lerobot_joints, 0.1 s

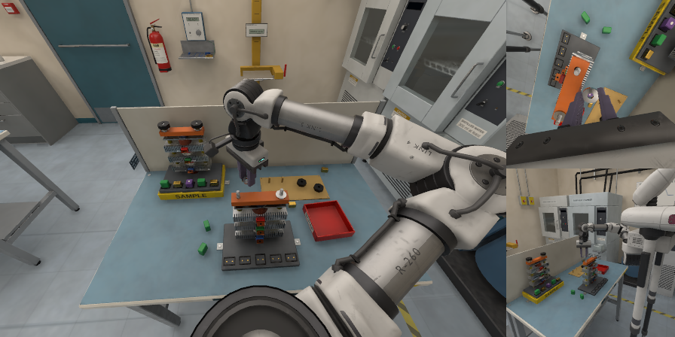R joints 57 108 -72 124 -66 94 -65, 607 58 268, 2 0 -100, 70 71 1, 27. Torso joints 669. Base. Camera 252 8 645, 72 7 -69, 9 -100 0
{"j1.pos": 57.3, "j2.pos": 107.7, "j3.pos": -72.0, "j4.pos": 123.8, "j5.pos": -66.3, "j6.pos": 94.0, "j7.pos": -65.3, "grip.pos": 24, "t1.pos": 668.9, "forward.pos": 0.0, "left.pos": 0.0, "turn_left.pos": 0.0}

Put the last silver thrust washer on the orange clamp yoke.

{"j1.pos": 57.4, "j2.pos": 109.8, "j3.pos": -70.0, "j4.pos": 126.1, "j5.pos": -62.8, "j6.pos": 93.2, "j7.pos": -56.6, "grip.pos": 15, "t1.pos": 668.9, "forward.pos": 0.0, "left.pos": -0.1, "turn_left.pos": 0.0}
